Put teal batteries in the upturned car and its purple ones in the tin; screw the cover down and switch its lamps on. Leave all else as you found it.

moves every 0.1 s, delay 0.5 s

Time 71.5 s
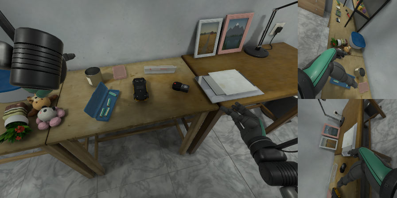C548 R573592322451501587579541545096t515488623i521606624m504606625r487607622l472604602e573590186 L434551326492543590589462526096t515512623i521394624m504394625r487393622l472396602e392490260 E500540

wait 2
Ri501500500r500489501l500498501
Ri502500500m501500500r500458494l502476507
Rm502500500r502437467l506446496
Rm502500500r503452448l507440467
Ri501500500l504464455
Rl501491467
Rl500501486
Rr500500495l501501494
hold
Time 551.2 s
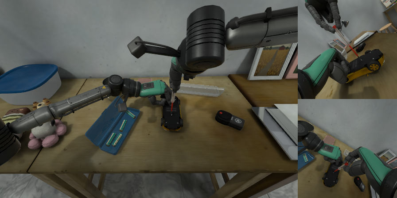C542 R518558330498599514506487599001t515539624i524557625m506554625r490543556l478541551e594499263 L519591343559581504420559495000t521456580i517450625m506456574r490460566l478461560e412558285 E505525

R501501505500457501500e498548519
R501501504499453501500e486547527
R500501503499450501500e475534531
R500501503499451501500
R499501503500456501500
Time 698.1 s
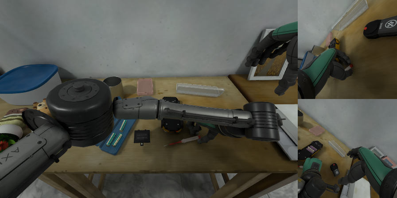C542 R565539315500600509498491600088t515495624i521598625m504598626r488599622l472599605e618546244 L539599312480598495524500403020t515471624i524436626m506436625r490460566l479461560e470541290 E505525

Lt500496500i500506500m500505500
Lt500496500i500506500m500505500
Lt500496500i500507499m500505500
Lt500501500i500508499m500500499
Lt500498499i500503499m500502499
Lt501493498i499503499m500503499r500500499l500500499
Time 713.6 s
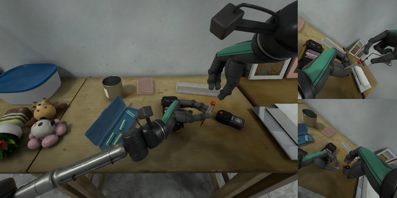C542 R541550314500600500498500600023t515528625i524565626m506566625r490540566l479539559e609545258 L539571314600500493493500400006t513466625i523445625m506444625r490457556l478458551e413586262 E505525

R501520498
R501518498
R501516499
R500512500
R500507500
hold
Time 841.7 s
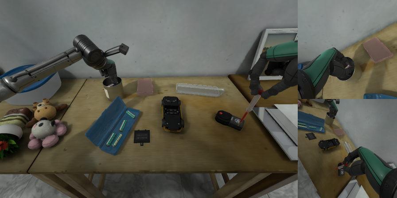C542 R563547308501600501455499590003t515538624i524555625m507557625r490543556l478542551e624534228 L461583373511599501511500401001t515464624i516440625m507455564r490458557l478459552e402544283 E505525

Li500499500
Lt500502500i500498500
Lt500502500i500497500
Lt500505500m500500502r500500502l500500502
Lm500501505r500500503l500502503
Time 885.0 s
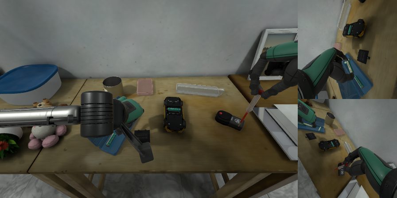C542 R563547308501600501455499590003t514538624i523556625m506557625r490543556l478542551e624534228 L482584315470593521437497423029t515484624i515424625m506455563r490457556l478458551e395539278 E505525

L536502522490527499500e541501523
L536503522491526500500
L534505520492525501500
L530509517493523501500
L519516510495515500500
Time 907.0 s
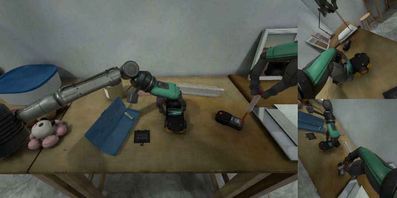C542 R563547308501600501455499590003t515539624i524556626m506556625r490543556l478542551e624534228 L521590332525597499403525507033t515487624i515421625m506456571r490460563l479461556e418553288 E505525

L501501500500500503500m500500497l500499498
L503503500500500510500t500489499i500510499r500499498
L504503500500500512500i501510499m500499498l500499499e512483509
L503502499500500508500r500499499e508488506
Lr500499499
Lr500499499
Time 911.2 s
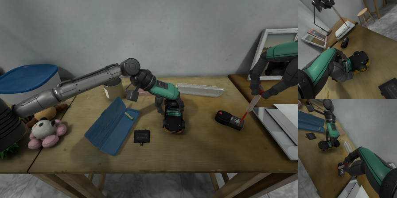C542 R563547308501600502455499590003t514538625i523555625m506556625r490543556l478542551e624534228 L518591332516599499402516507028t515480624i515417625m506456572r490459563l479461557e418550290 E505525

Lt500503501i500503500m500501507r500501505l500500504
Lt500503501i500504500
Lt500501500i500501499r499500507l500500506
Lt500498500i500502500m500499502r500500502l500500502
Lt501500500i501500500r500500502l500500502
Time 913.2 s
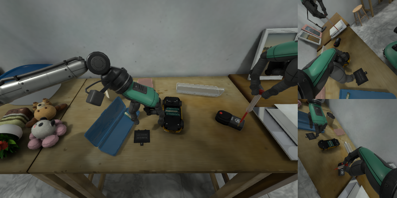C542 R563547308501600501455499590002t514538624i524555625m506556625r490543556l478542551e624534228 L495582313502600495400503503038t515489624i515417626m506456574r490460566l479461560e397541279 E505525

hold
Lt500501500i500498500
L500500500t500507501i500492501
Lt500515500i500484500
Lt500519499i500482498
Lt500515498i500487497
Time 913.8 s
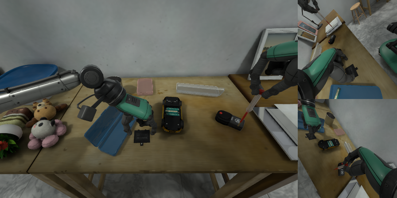C542 R563547308501600501455499590002t514538624i524555625m506556625r490543556l478542551e624534228 L491588309500600493400500503038t515490624i515417626m506456574r490460566l479461560e393543276 E505525

hold
hold
hold
hold
hold
hold
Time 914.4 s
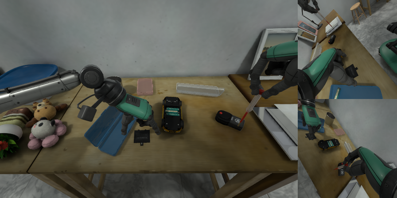C542 R563547308501600501455499590002t514538624i524555625m506556625r490543556l478542551e624534228 L491588309500600493400500503068t515510624i515396624m506456574r490460566l479461560e393543276 E505525

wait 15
Rt503511497
hold
hold
hold
hold
hold
hold
L500502500t500494502i500507502
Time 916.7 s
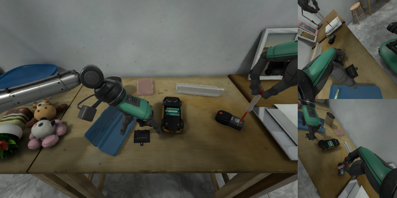C542 R563547308501600501455499590003t515538625i524555625m506556625r490543556l478542551e624534228 L491588309500600493400500503072t515512623i515394623m506456574r490460566l479461560e393543276 E505525

L500504500500499500500t500489501i500513502
L500506500t500485501i500517498
L500506500500499500500t500489498i500512494
L500506500t500491493i500511486
L500506500t500490487i501511486
L500506499500499500500t501490485i502510490
L500505500t501490489i501503496
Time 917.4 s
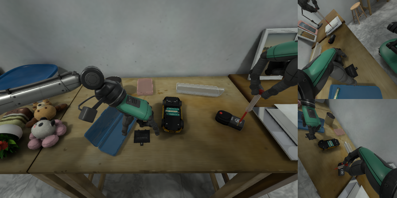C542 R563547308501600501455499590002t515538625i524555625m506556625r490543556l478542551e624534228 L491589309500600493400500502057t515503625i515405625m506456574r490460566l479461560e393543276 E505525

L499505500t500496495i500502499
L500505500t500498498i500502500
L500506500500499500500i500501499
L500505500t501496499i501504499m500500499r500500499l500500499
L500505500t500498500i500501500m499500500r500500501l501500500
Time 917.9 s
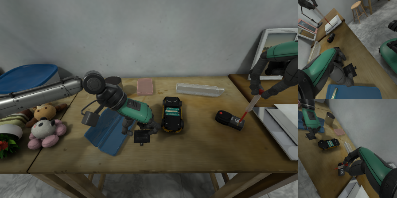C542 R563547308501600501455499590002t515538625i524555625m506556625r490543556l478542551e624534228 L491593309500600493400500501029t516485610i516425608m506456574r490460566l479461560e393545276 E505525

L500505500t500498500i500502500r499500500
L500506500t500495499i500505499m500500498r500499498l500499498
L500506500500499500500t500501500i500501500m501500500r500499500l499500500
L500506500t501501500i500498500r500500501l500500501
Rt501511496 L500505500i499496501
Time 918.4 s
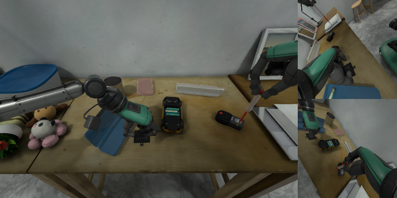C542 R563547308501600501455499590002t515538625i524555625m506556625r490543556l478542551e624534228 L491595309500600493400500500022t516480606i517428607m506456574r490460565l479461559e393546275 E505525

L499505500
L500505500500499500500
hold
L500501499
hold
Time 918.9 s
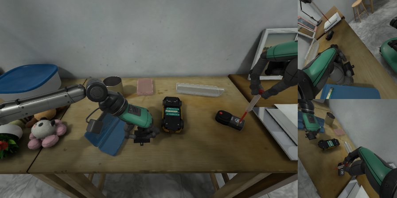C542 R563547308501600501455499590002t515538625i524555625m506556625r490543556l478542551e624534228 L491598309500600493400500499021t517479606i517429607m507456574r490460566l478461560e393547275 E505525

hold
L500500500
hold
hold
hold
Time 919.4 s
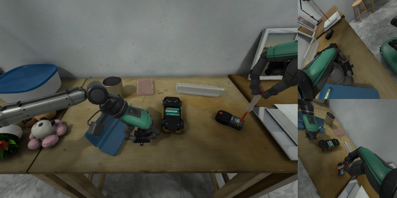C542 R563547308501600501455499590002t515538624i524555625m506556625r490543556l478542551e624534228 L491600309500600493400500498022t517479606i517427608m507456574r490460566l479461560e393547275 E505525

L500503500
L499507500
L499509500e500500500
L500508500
L500505500
L500505500
hold
L500502500t499500500
hold
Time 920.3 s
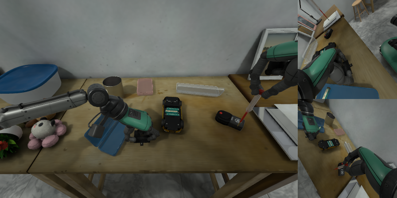C542 R563547308501600501455499590002t515538624i524555625m506556625r490543556l478542551e624534228 L491603309500600493400500498022t517479606i517427608m507456574r490460566l479461560e393548275 E505525

hold
Lt500495500i500505500
hold
hold
Li500504501
Li500504501
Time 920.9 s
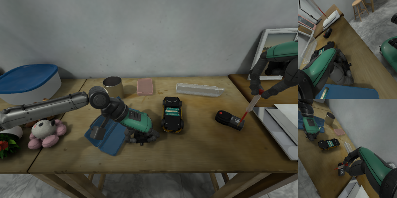C542 R563547308501600501455499590002t515538624i524555625m506556625r490543556l478542551e624534228 L491604309500600493400500498022t517479606i517427607m507456574r490460566l479461560e394548275 E505525

Lt500498501i500504501
Lt501497500i501505500
Lt501496500i501505500
Lt501496500i501505500
Lt500500501i500501500
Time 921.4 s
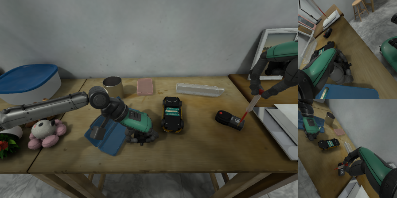C542 R563547308501600501455499590002t515538624i524555625m506556625r490543556l478542551e624534228 L491604309500600493400500498014t517475606i517433607m507456574r490460566l479461560e394548275 E505525

Lt500498499i500503498m500500499r500500499l500500499
Lt500496498i501505497m500500497r500500497l500500497
Lt500495498l501500497
Lt500496498m500500497r500500497
Lm500500497r500500497l501499497
Lm500500497
Lm500500497r500500497l500500498
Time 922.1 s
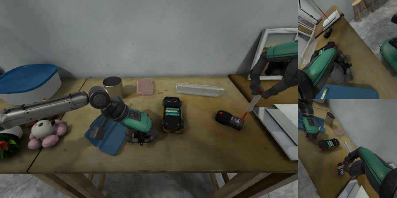C542 R563547308501600501455499590002t515538624i524555625m506556625r490543556l478542551e624534228 L491604310500600493400500498010t518472606i518437608m507456574r490460566l479461560e394548275 E505525

Lm500500497r500499497l500500498
hold
Lm500500497r500499497l500499498
hold
hold
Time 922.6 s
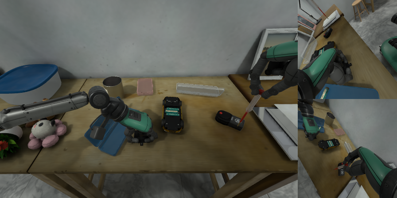C542 R563547308501600501455499590002t515538624i524555625m506556625r490543556l478542551e624534228 L491604310500600493400500498009t518471606i518436608m507456569r490460561l479460555e394548275 E505525

L500498499t500494497i501509496m500499499r500499499l500499499
L500495499t500493497i501510496
L500490500t500491496i501511495r499498499
L500486500i502511495
L500481499
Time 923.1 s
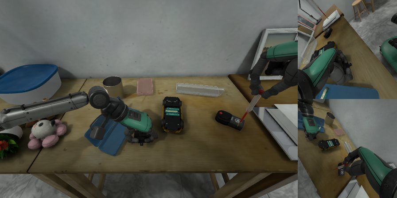C542 R563547308501600501455499590002t515538624i524555625m506556625r490543556l478542551e624534228 L491604310500600493400500498009t518471606i518436608m507456564r490459557l478459552e394548275 E505525

L500476499
L500474500
L500475500
L500484499
hold
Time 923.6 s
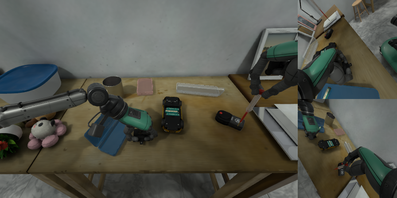C542 R563547308501600501455499590002t515538624i524555625m506556625r490543556l478542551e624534228 L491601309500600493400500498010t518471607i518437608m507455563r490457556l478458551e393547275 E505525

L500499500
hold
hold
L512497508497503500500e514498513
L524493517494506500500
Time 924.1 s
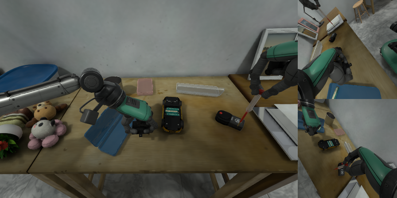C542 R563547308501600501455499590002t515538624i524555625m506556625r490543556l478542551e624534228 L491590309500600493400500498010t518471607i518437608m507455563r489457556l478458551e393544275 E505525

L531492523492507500500
L531493523492507500500
L529494522494505500500
L528496521497504500500
L527499520499502500500
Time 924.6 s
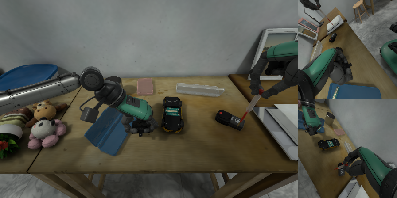C542 R563547308501600501455499590002t515538624i524555625m506556625r490543556l478542551e624534228 L492589310500600492400500499010t518471607i518437608m507455563r489457556l478458551e395544277 E505525

L527502519
L527503519500500500500
L525505517e532497508
L517508511
L507511505
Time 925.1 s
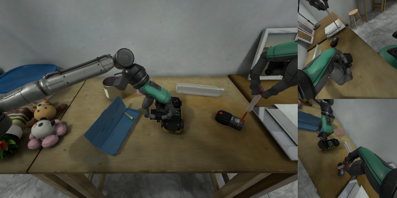C542 R563547308501600501456499590002t515538624i524555625m506556625r490543556l478542551e624534228 L507586321498598480401500510010t518471607i518437608m507455563r489457556l478458551e415544290 E505525

L501508501
L499503501
hold
L500500500
hold
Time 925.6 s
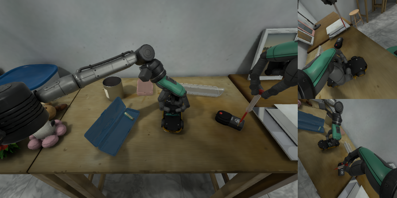C542 R563547308501600501455499590002t515538624i524555625m506556625r490543556l478542551e624534228 L520589329497598479401500511010t518471607i518437608m507455563r489457556l478458551e431544294 E505525

hold
hold
hold
hold
hold
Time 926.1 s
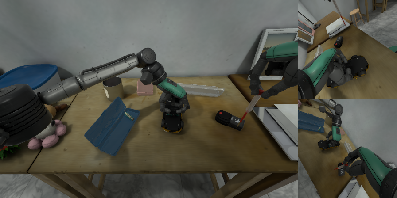C542 R563547308501600501455499590002t515538624i524555625m506556625r490543556l478542551e624534228 L520591330498598479401500511010t518471607i518437608m507455563r489457556l478458551e432545294 E505525

hold
hold
hold
hold
hold
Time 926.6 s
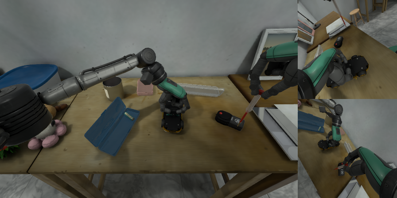C542 R563547308501600501455499590002t515538624i524555625m506556625r490543556l478542551e624534228 L520591330498598479401500511010t518471607i518437608m507455563r489457556l478458551e432545294 E505525

hold
hold
hold
hold
hold
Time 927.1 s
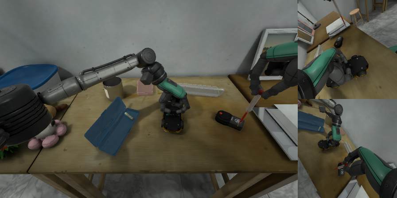C542 R563547308501600501455499590002t515538624i524555625m506556625r490543556l478542551e624534228 L520591330498598479401500511010t518471607i518437608m507455563r489457556l478458551e432545294 E505525

hold
hold
hold
hold
hold
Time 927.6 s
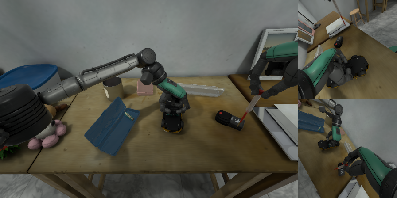C542 R563547308501600501455499590002t515538624i524555625m506556625r490543556l478542551e624534228 L520591330498598479401500511010t518471607i518437608m507455563r489457556l478458551e432545294 E505525

hold
hold
hold
hold
hold
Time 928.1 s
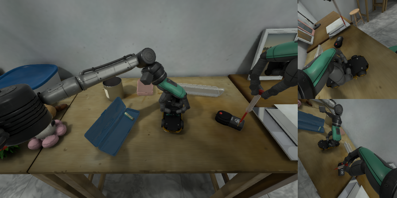C542 R563547308501600501455499590002t515538624i524555625m506556625r490543556l478542551e624534228 L520591330498598479401500511010t518471607i518437608m507455563r489457556l478458551e432545294 E505525

hold
hold
Lt499491494i502511495
hold
Lt499492495i502509496m500500499
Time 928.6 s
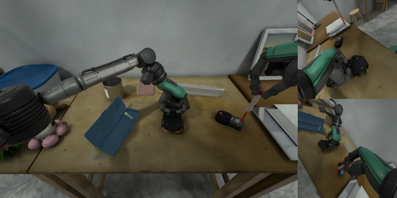C542 R563547308501600501455499590002t515538624i524555625m506556625r490543556l478542551e624534228 L520591330498598479401500511010t518471607i518437608m507455563r489457556l478458551e432545294 E505525

Lt500493496
Li502510495
hold
hold
hold
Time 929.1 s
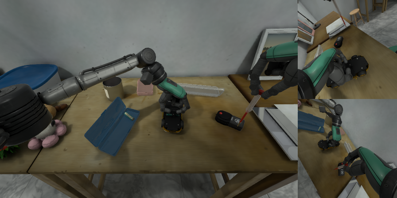C542 R563547308501600501455499590002t515538624i524555625m506556625r490543556l478542551e624534228 L520591330498598479401500511009t517470607i517436609m507455563r489457556l478458551e432545294 E505525

hold
hold
hold
hold
hold
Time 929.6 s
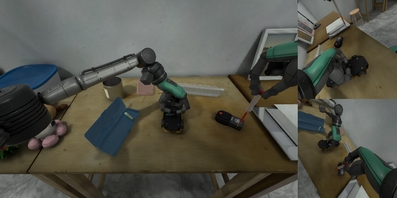C542 R563547308501600501455499590002t515538624i524555625m506556625r490543556l478542551e624534228 L520591330498598479401500511009t516470606i518436609m507455562r489457556l478458551e432545294 E505525

hold
hold
hold
hold
hold
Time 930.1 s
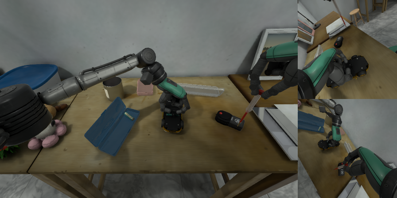C542 R563547308501600501455499590002t515538624i524555625m506556625r490543556l478542551e624534228 L520591330498598479401500511009t516470606i518436609m507455562r489457556l478458551e432545294 E505525

hold
hold
hold
hold
hold
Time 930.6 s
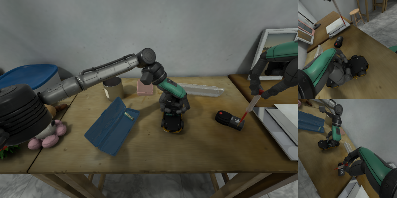C542 R563547308501600501455499590002t515538624i524555625m506556625r490543556l478542551e624534228 L520591330498598479401500511009t516470606i518436609m507455562r489457556l478458551e432545294 E505525

hold
hold
hold
hold
hold
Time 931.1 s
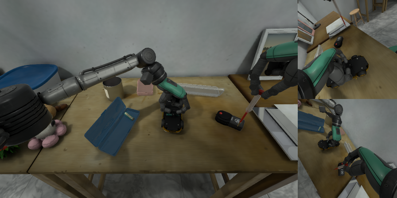C542 R563547308501600501455499590002t515538624i524555625m506556625r490543556l478542551e624534228 L520591330498598479401500511009t516470606i518436609m507455562r489457556l478458551e432545294 E505525

hold
hold
Lt501493497
hold
hold
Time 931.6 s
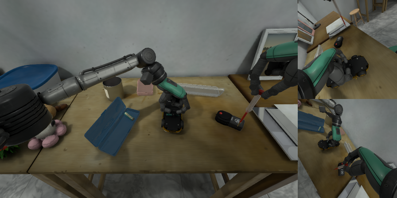C542 R563547308501600501455499590002t515538624i524555625m506556625r490543556l478542551e624534228 L520591330498598479401500511009t516470606i518436609m507455562r489457556l478458551e432545294 E505525

hold
hold
hold
hold
hold
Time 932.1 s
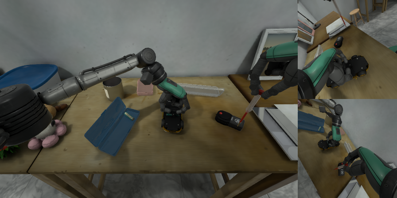C542 R563547308501600501455499590002t515538624i524555625m506556625r490543556l478542551e624534228 L520591330498598479401500511009t517470607i518437609m507455562r489457556l478458551e432545294 E505525

hold
hold
hold
hold
hold
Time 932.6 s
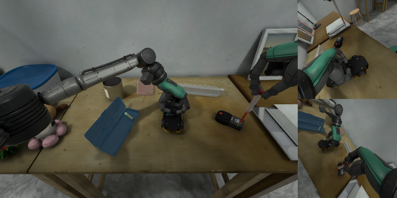C542 R563547308501600501455499590002t515538624i524555625m506556625r490543556l478542551e624534228 L520591330498598479401500511009t517471607i518437609m507455562r489457556l478458551e432545294 E505525

hold
Lt502493496
hold
hold
hold
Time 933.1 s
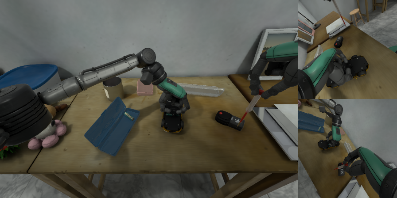C542 R563547308501600501455499590002t515538624i524555625m506556625r490543556l478542551e624534228 L520591330498598479401500511009t517471607i518437609m507455562r489457556l478458551e432545294 E505525

hold
hold
hold
Lt500492496i502511495
hold
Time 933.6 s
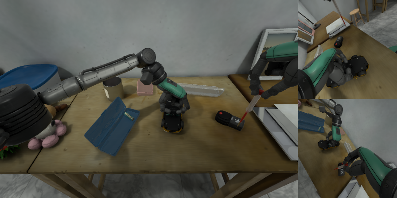C542 R563547308501600501455499590002t515538624i524555625m506556625r490543556l478542551e624534228 L520591330498598479401500511009t519471607i518437609m507455562r489457556l478458551e432545294 E505525

Li501511494
Lt500491496
hold
hold
hold
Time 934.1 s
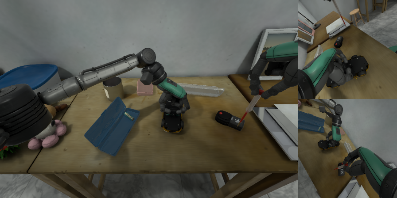C542 R563547308501600501455499590002t515538624i524555625m506556625r490543556l478542551e624534228 L520591330498598479401500511009t519471607i519437609m507455562r489457556l478458551e432545294 E505525

hold
hold
hold
hold
hold
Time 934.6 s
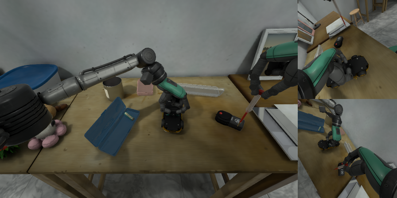C542 R563547308501600501455499590002t515538624i524555625m506556625r490543556l478542551e624534228 L520591330498598479401500511009t519471607i518437609m507455562r489457556l478458551e432545294 E505525

hold
hold
hold
Lt499491495
hold
